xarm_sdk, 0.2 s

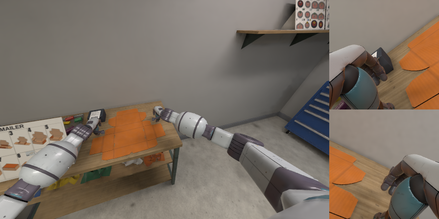R 892 -142 887, 36 15 -92, 93 0 37, 53, tips 21 21 153, 30 94 155, 6 94 154. L 866 321 886, 37 9 -93, -93 -2 -37, 52, tips 21 -22 153, 30 -94 154, 6 -95 154. Base. Head -15 37. Camera 151 -22 1531, 77 -21 -60, -26 -97 0
right.set_servo_cartesian([891.7, -141.9, 886.7, 158.2, -8.2, 93.0])
right.set_gripper_position(377)
right.move_thumb(21.1, 21.2, 153.2)
right.move_index(29.9, 94.4, 154.7)
right.move_middle(6.0, 94.4, 154.3)
left.set_servo_cartesian([866.0, 321.4, 886.1, -158.2, 4.4, -86.8])
left.set_gripper_position(372)
left.move_thumb(21.5, -21.9, 152.7)
left.move_index(30.1, -94.3, 154.2)
left.move_middle(6.0, -94.5, 154.2)
base.move(0.0, 0.0, 0.0)
head.move(-15.1, 36.9)

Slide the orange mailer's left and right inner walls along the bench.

right.set_servo_cartesian([890.0, -141.5, 874.6, 158.2, -8.2, 93.0])
right.set_gripper_position(376)
right.move_thumb(21.0, 21.7, 152.6)
right.move_index(29.6, 94.0, 154.1)
right.move_middle(6.0, 93.9, 154.4)
left.set_servo_cartesian([864.9, 321.1, 873.4, -158.3, 4.4, -86.8])
left.set_gripper_position(373)
left.move_thumb(21.6, -21.7, 152.7)
left.move_index(29.6, -94.3, 154.1)
left.move_middle(6.0, -94.8, 154.2)
base.move(-0.1, 0.1, 0.0)
